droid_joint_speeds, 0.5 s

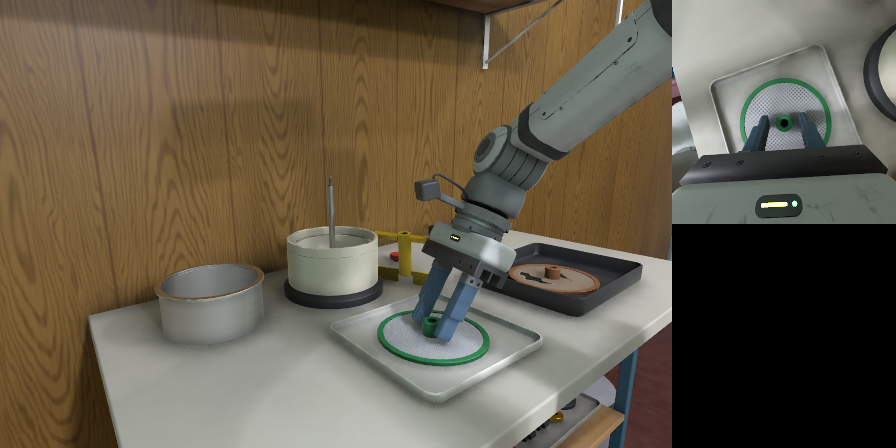R joints 21 -9 135 35 56 75, 382 -10 25, 21 43 -88, 90 -45 -1, 42. Torso joints 240. Camera 136 413 262, 68 -70 -22, -72 -69 -3

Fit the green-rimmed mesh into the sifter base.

[0.00, 0.00, 0.00, 0.00, 0.00, 0.00, 0.85, 0.000]
